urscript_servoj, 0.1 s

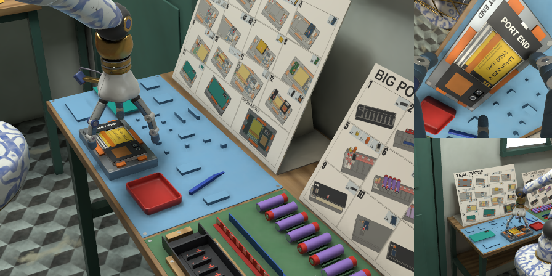R joints -98 -42 -106 127 -53 54 26, 386 -139 57, 0 0 -100, 100 -3 0, 135, tips 0 -75 147, 65 38 147, -66 38 147. Torso joints 479. Base. Camera -206 -1054 717, 57 62 -53, 73 -68 0
servoj([-1.7070, -0.7277, -1.8523, 2.2082, -0.9168, 0.9418, 0.4580])
rq_move(12)
set_thumb([0.000, -0.075, 0.147])
set_index([0.065, 0.038, 0.147])
set_middle([-0.066, 0.038, 0.147])
set_torso([0.479])
set_base([0.000, 0.000, 0.0000])

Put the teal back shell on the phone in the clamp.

servoj([-1.8645, -0.7591, -1.8381, 2.1743, -0.9283, 0.9764, 0.4256])
rq_move(23)
set_thumb([0.000, -0.073, 0.147])
set_index([0.063, 0.036, 0.147])
set_middle([-0.063, 0.036, 0.147])
set_base([0.000, 0.000, -0.0001])
